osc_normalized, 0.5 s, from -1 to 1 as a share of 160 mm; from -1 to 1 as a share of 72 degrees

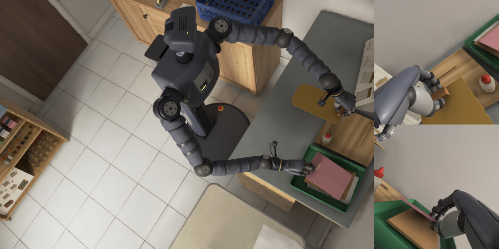R 706 -75 882, 69 25 -68, 64 23 73, 4, tips 15 36 124, 24 54 125, 6 55 125, -10 43 56, -22 41 51. L 708 231 959, -1 -1 -100, -100 2 1, 15, tips 15 -32 124, 24 -62 125, 6 -62 125, -10 -43 56, -22 -41 51. Base. Camera 717 -478 2454, -40 18 -90, 81 53 -25

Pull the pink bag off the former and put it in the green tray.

[0.000, 0.001, -0.108, -0.030, 0.075, 0.001, 0.75, -0.015, -0.099, 0.021, 0.008, 0.073, 0.013, 0.006, 0.074, 0.022, 0.000, 0.000, 0.000, 0.000, 0.000, 0.000, 0.156, -0.006, 0.062, 0.000, 0.000, 0.000, 0.99, 0.000, 0.000, 0.000, 0.000, 0.000, 0.000, 0.000, 0.000, 0.000, 0.000, 0.000, 0.000, 0.000, 0.000, 0.000, 0.000, 0.000, 0.000]
